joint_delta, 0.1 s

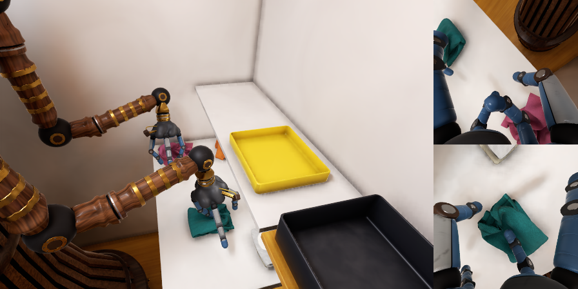R joints -23 6 8 92 -5 -89 -159, 615 -109 854, 17 -2 -98, -98 10 -18, 68, tips 0 -80 179, 146 0 158, 0 8 177, -146 0 158. L joints 51 -2 -39 103 24 -108 -11, 508 209 896, -4 -42 -91, -100 10 0, 50, tips 0 35 179, 139 0 161, 0 -35 179, 26 0 113. Torso joints 578. Camera 395 -660 1615, 30 75 -59, 94 -35 3

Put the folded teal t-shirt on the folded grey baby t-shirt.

R501498499504496515500499t500500500i500500500m500500500r500500500 L500500500500500500500501t500500500i500500499m500499500r499500500
